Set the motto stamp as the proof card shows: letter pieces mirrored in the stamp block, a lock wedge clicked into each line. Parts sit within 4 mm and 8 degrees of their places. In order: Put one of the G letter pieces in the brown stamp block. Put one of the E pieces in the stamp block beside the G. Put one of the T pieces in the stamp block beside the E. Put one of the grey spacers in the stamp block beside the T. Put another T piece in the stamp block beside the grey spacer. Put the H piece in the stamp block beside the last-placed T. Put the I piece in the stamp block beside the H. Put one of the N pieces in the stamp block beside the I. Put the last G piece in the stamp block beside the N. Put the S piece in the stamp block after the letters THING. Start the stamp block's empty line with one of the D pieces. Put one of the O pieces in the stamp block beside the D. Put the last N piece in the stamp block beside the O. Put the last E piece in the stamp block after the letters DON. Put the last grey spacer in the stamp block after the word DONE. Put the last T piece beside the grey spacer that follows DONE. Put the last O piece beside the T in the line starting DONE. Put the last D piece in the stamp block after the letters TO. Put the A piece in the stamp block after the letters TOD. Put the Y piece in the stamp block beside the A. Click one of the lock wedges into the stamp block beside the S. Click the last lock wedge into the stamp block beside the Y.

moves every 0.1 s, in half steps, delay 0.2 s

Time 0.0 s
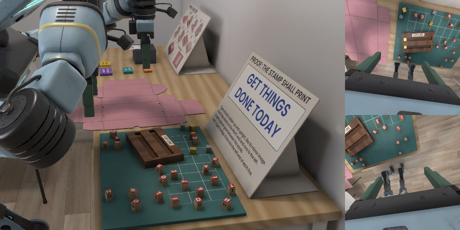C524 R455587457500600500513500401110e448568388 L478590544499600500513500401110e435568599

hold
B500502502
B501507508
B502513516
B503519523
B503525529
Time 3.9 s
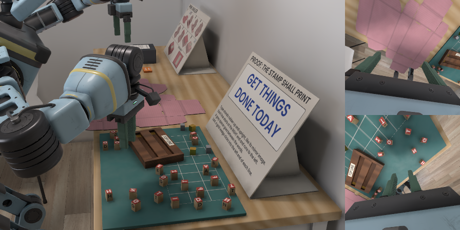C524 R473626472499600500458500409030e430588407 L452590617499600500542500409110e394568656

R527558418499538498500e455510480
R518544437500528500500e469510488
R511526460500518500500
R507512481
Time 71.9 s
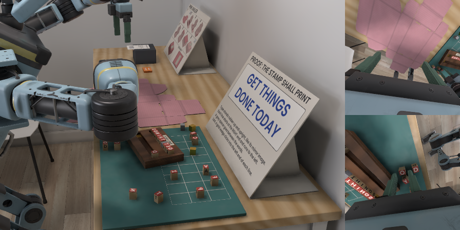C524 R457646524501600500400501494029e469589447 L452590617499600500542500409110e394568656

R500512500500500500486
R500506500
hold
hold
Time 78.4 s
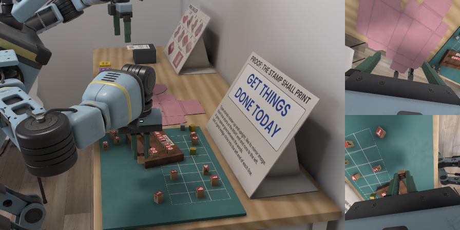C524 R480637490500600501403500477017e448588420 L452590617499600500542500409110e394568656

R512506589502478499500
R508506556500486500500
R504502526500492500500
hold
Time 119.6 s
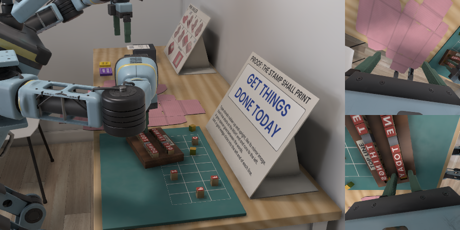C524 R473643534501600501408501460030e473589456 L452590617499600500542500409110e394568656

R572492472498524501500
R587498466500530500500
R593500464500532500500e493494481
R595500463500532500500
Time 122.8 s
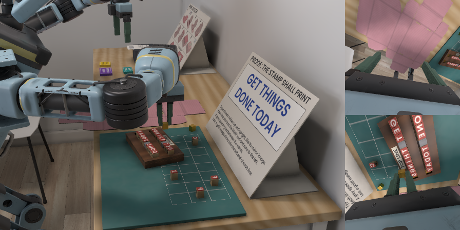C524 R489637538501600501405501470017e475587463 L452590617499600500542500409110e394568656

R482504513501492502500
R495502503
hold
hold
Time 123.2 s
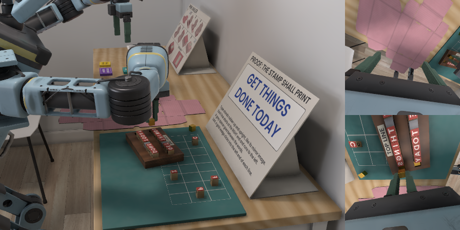C524 R482638544500600501408501460017e475587466 L452590617499600500542500409110e394568656

R502514496499500498500
R506526494
R504528495
R502524496
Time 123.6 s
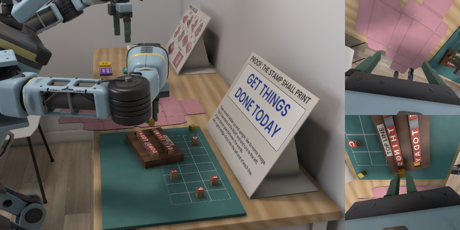C524 R482640543501600501408501460017e475589466 L452590617499600500542500409110e394568656

R499522498
R500520500
hold
R500508500
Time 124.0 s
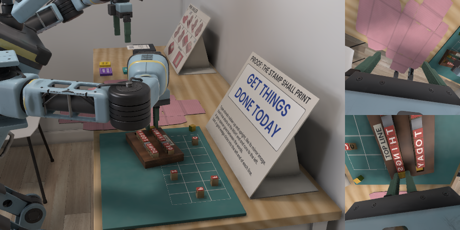C524 R482645543501600501408501460017e475591465 L452590617499600500542500409110e394568656

hold
hold
R500502500e500492500
R502498499
hold
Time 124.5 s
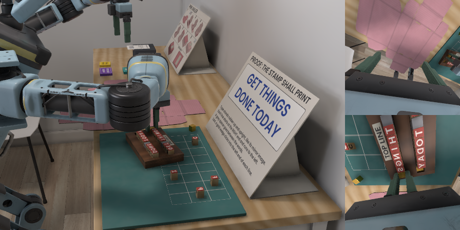C524 R482645543501600501408501460017e475590465 L452590617499600500542500409110e394568656

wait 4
R500500500
hold
hold
R500500500497500499515
R500500500497500499513
R500500500500500500500
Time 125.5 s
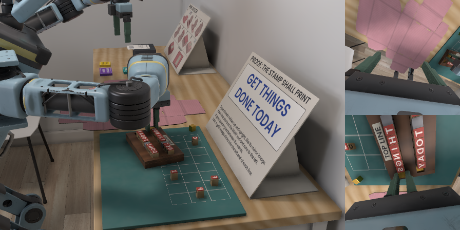C524 R482645543501600500408501460022e475590465 L452590617499600500542500409110e394568656

hold
R500494500
R500484500
R507476503500498500500
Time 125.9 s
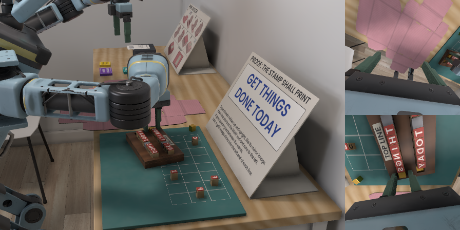C524 R482645543501600500408501460030e475590465 L452590617499600500542500409110e394568656

R519474507500496500500
R539480518500490500500
R565490530500484500500
R584498538500478500500
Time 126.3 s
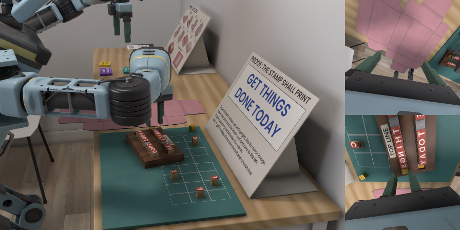C524 R487640545501600501410501456030e476588468 L452590617499600500542500409110e394568656

R593500541500476500500
R591506541500478500500
R579514534501480497500
R557520524501484497500
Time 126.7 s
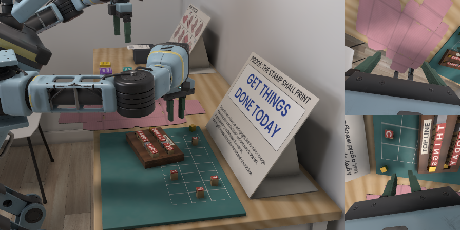C524 R506640553500600500418500442030e477588482 L452590617499600500542500409110e394568656

R532520513
R513514506
hold
R500502500
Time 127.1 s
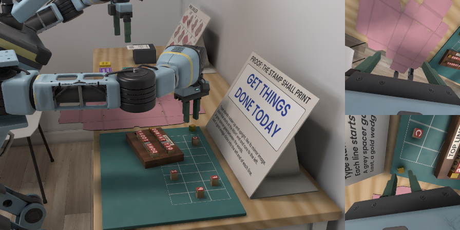C524 R515644557500600500423501437030e477590489 L452590617499600500542500409110e394568656

R500502500500498500500
hold
hold
R500516500
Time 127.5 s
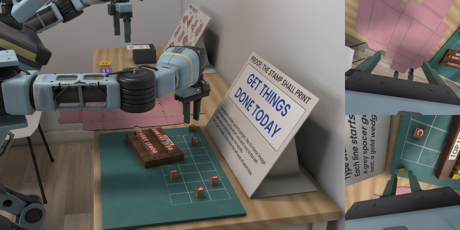C524 R515644557501600500423501436030e477590489 L452590617499600500542500409110e394568656

R501530502502498499500
R501526502
R500516500500500500470
hold
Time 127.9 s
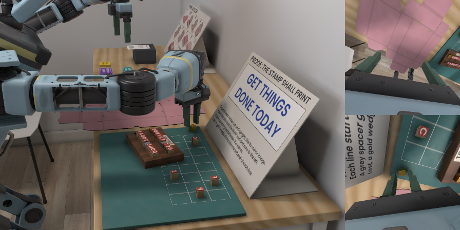C524 R515648557501600501424501435030e477592489 L452590617499600500542500409110e394568656

hold
hold
R500496500
R500478500
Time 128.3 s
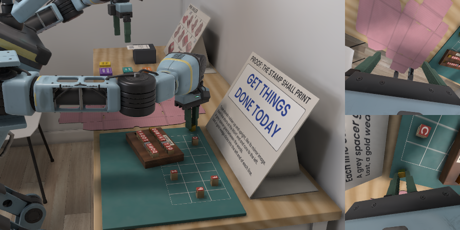C524 R515649557501600501424501435017e477593489 L452590617499600500542500409110e394568656

R497456499
R484442493500502500500
R468444487500506500500e501466471
R439464474498512501500
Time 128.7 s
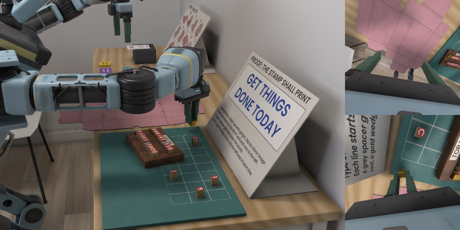C524 R513641556501600501423502436017e477589487 L452590617499600500542500409110e394568656

R410488461498516501500
R395500454500520500500
R389500453501522502500
R389504453499520503500
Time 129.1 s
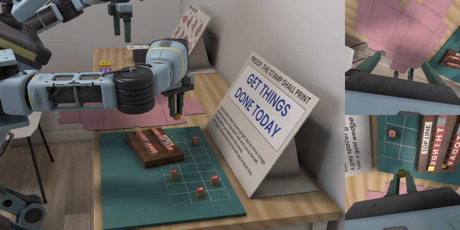C524 R496637549502600501416502445017e477586473 L452590617499600500542500409110e394568656

R396508456499520503500
R419508467499516503500e493498469
R450508479498510501500
R475504490
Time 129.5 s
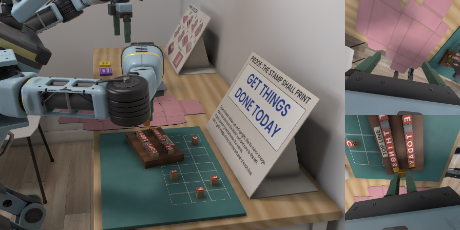C524 R474637540501600501409502458017e475586462 L452590617499600500542500409110e394568656

hold
hold
hold
R502516499501500502500
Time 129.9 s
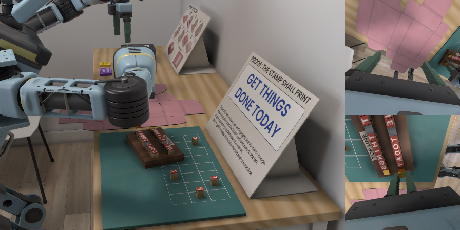C524 R471638539501600500409501459017e474586461 L452590617499600500542500409110e394568656

R502528496
R502530496
R501524497
R500522500
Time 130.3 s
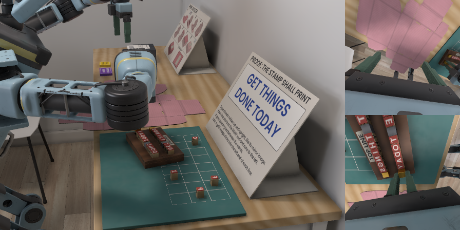C524 R471643538500600501409501459017e474589461 L452590617499600500542500409110e394568656

R500520500
R500512500
hold
hold
